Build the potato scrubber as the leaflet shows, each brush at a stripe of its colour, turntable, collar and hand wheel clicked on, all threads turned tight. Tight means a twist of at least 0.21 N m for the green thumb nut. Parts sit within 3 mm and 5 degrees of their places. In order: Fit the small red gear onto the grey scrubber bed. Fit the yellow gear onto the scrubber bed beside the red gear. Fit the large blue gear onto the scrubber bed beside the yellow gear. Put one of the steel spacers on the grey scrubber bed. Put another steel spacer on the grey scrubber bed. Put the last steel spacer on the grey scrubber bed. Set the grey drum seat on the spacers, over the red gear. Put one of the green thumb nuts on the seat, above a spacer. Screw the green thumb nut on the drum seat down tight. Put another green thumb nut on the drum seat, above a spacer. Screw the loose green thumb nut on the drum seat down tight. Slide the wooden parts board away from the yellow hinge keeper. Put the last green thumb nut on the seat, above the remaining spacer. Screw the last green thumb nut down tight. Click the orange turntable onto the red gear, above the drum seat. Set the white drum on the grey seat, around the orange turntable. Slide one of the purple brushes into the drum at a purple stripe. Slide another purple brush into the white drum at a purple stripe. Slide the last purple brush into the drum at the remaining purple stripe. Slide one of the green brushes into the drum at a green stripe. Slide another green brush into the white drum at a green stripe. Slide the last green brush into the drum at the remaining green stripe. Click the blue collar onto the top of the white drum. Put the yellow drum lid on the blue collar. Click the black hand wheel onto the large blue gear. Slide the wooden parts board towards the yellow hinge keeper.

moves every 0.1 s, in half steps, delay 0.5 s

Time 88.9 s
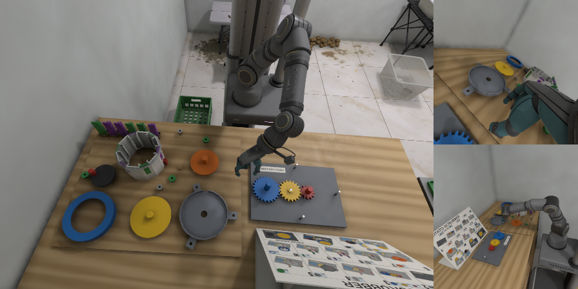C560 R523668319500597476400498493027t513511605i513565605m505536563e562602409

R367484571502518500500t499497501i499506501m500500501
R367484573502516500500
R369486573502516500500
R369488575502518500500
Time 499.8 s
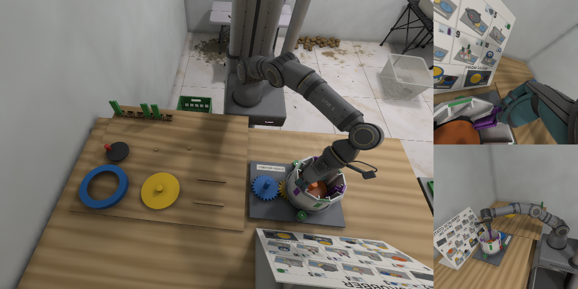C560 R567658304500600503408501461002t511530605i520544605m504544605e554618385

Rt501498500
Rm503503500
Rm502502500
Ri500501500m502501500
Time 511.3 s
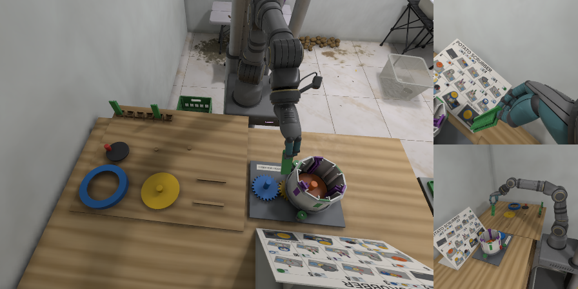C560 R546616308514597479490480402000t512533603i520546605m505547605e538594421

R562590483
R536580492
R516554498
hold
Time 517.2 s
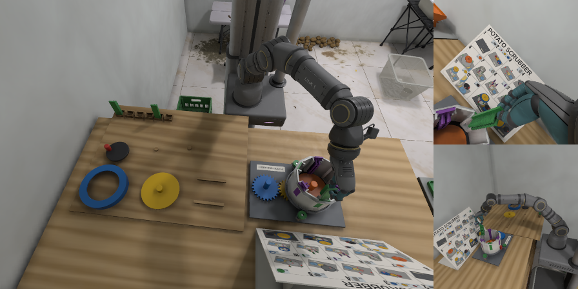C560 R577640293505600500495500400000t511533604i519545605m506546604e547609392

R494500504500520494500
R496502502500516498500
R500504500502510502500
R506508500502504506500
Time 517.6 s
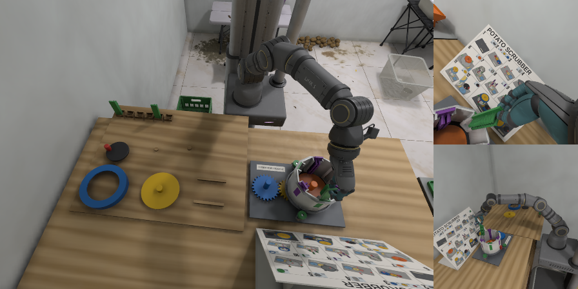C560 R577640293506600500492500400000t512533604i519545605m506546604e547609392

R510508500502498510500
R512508500502496512500
R512506502502494514500
R514506502502494514500
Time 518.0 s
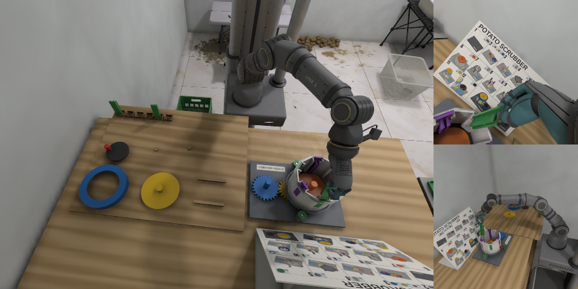C560 R577640294509600499483501401000t511533604i519545605m506546604e548608393

R514504500502494514500
R514506500502494514500
R510504500502494510500
hold
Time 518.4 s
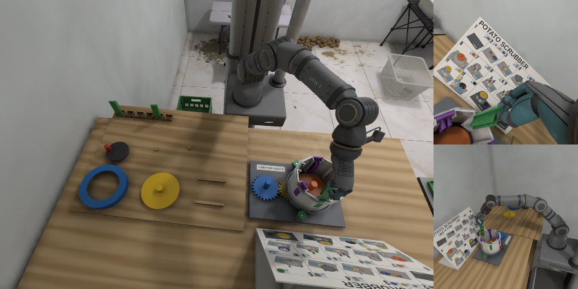C560 R578642294505600500482501402000t511533604i519545605m506546604e549609392

hold
hold
R498518500
R498536500
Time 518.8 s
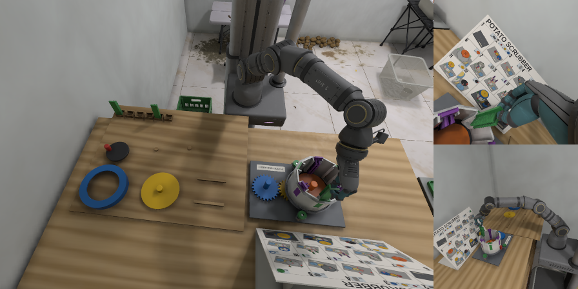C560 R580643294497600501485501401000t511533604i519545605m506546604e552611390

R498558500
R498568500
R498568500t504513495m499494497
R498560500
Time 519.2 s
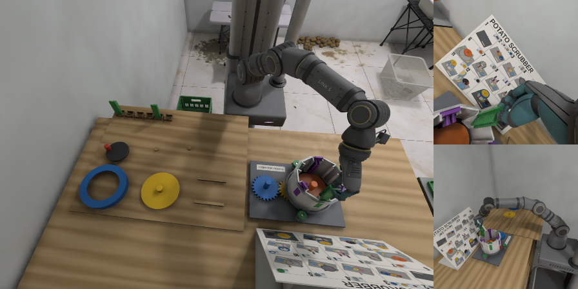C560 R581643294495600502487501401000t511533604i519545605m506546604e553612390

R498542500
hold
hold
hold
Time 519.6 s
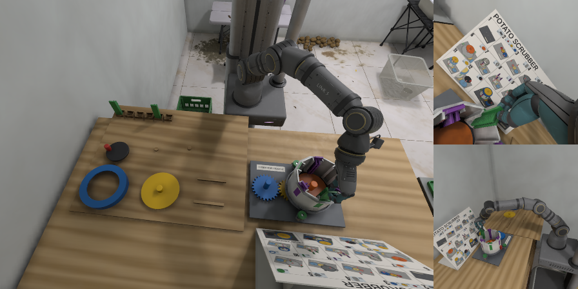C560 R581650294495600502487501401000t511533604i519545605m506546604e552611391

hold
Rt503510496i499494497m499495497
Rt501503499i500498499m500498499
Rt500499500i500501500m500501500
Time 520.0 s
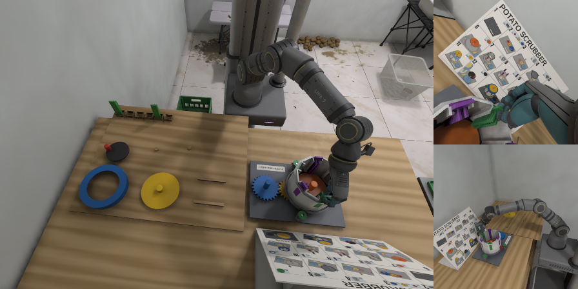C560 R581658294495600502487501401001t512533604i519546605m506546604e552611391

Rt500499500i500501500m500502500
Rt500498500i500502500m500502500
Rt500498500i500502500m500503500
Rt500496500i500504500m500504500
Ri500505500
Rt501497500m500503500
Rm500502501
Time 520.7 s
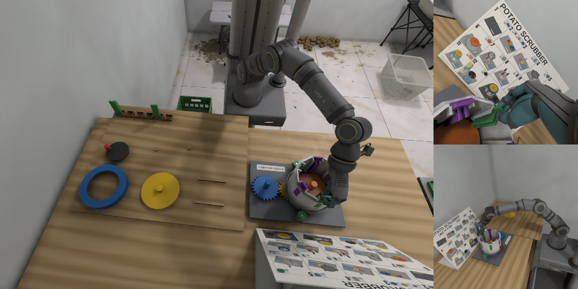C560 R581658294495600502487501401005t512531604i519547605m506548604e552611391

Rt501498501
hold
Ri500501500m500501500
hold
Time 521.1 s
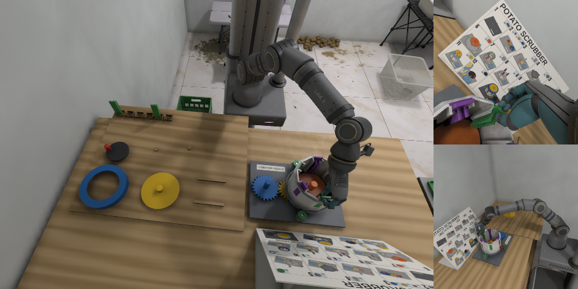C560 R581658294495600502487501401012t512527604i519552605m506552604e552611391

hold
R492476504500504500500t500498499i500502500m500502500
R484456510500508500500
R464448524500522500500t500498500
R444458540500534500500
R426474553500546500500
R416488559500552498500
R414494561498554498500
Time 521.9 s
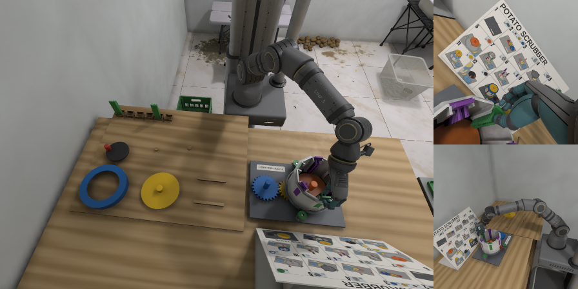C560 R581657294495600502486501401017t512524604i520554605m506554605e552610392

R412500561500554498500
R412502561500554500500
R412502561500554500500
R414504561500554500500
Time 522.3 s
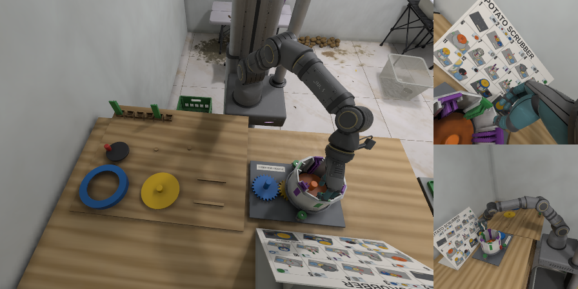C560 R573651300495600503470501405020t512523605i520555605m506555605e550605398

R414504561500552500500
R414506561500552500500
R412506561500552500500
R414506561500554500500
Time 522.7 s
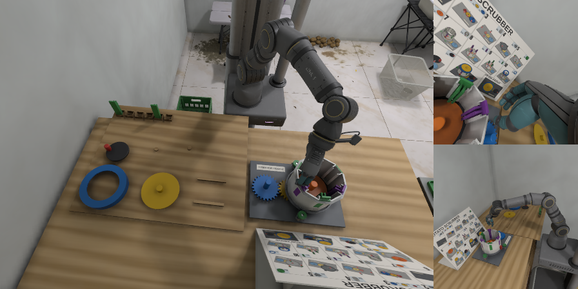C560 R562651308497600503447501415020t512523605i520555605m506555605e548601404

R412508561500554500500
R414508561500554500500
R412508561500554500500
R414508561500554500500
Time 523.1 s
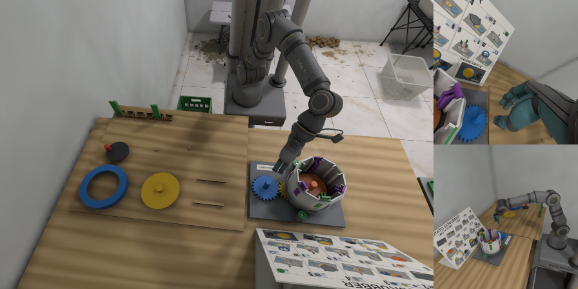C560 R549651317498600503426501433020t512523605i520555605m506555605e546598411

R414508561500554500500
R414508561500554500500
R414510561500554500500
R414510561500552500500
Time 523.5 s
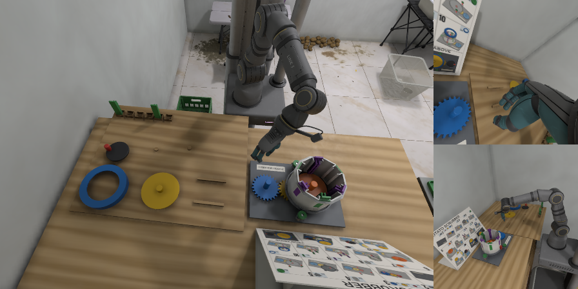C560 R536652327500600503410501456020t512523605i520555605m506555605e543596416

R414510561500552500500
R414510561500552500500
R414510561500554500500
R414510561500554502500
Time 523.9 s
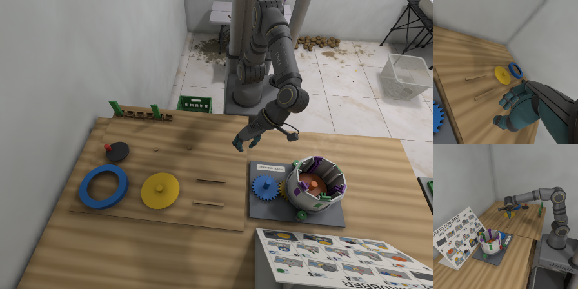C560 R521654337501600502401501487020t512523605i520555605m506555605e541595420

R414510561500554502500
R414510561500554502500
R414512561500552500500
R414512561500554500500
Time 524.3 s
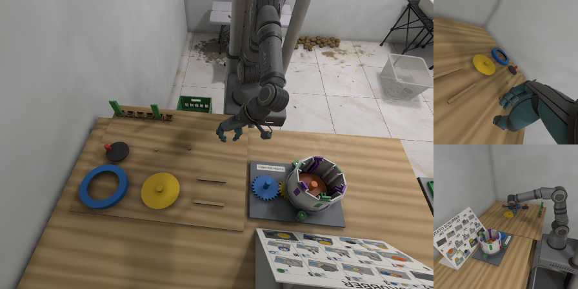C560 R508656346501600502401501515020t512523605i520555605m506555605e539594422

R414512561500552500500
R416512561500554500500
R414510561500552502500
R414510561500554502500
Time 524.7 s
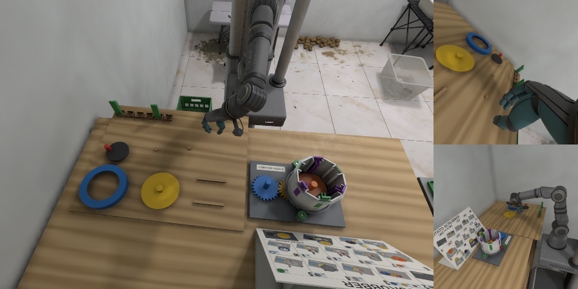C560 R497657355501600501408501539020t512523605i520555605m506555605e538594422

R414512561500552502500
R414512561500554502500
R416512561500554500500
R416512561500554500500
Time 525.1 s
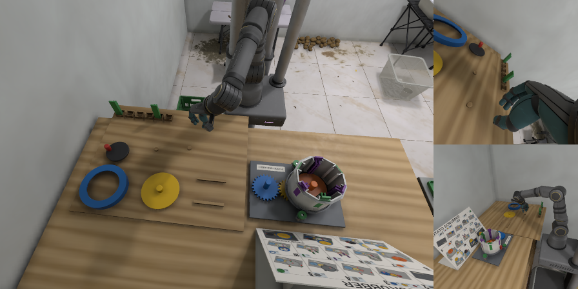C560 R484659364502600500422501563020t512523605i520555605m506555605e536595420

R416512561500552500500
R414514561500552502500
R414514561502552502500
R414514561502554502500
